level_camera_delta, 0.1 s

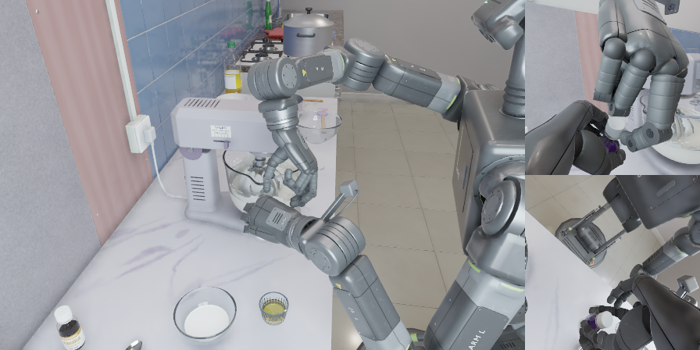R 31 426 631, -41 90 -14, 90 38 -22, 44, tips 15 17 124, 23 76 125, 6 76 125, -10 40 66, -21 39 60. L 5 484 633, -11 69 72, 85 44 -30, 19, tips 16 -26 124, 20 -58 125, 4 -64 125, -13 -64 122, -28 -58 109. Camera 666, -1 52 85, 100 1 0

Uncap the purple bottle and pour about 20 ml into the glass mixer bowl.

R496507498500505498492t500504500i500495500m500495500r500500500l500500500 L500500500500500500485t499466486i499516493m501513495r501508497l500500500
